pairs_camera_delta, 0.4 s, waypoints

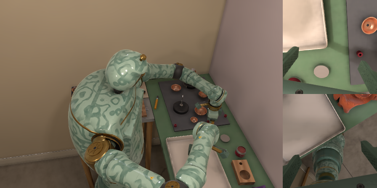R 227 291 1004, 0 72 69, -19 68 -71, 110. L 372 154 1339, 0 72 69, 19 -68 71, 110. Base. Camera 1168, 0 -72 -69

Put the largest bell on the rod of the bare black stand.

R: position x=-1 y=+0 z=+0 rotation rx=+0.0 ry=+0.1 rz=-0.1 | L: position x=-1 y=+0 z=+0 rotation rx=+0.0 ry=+0.1 rz=-0.1 | base forward=+20 left=+13 turn_left=+0.0
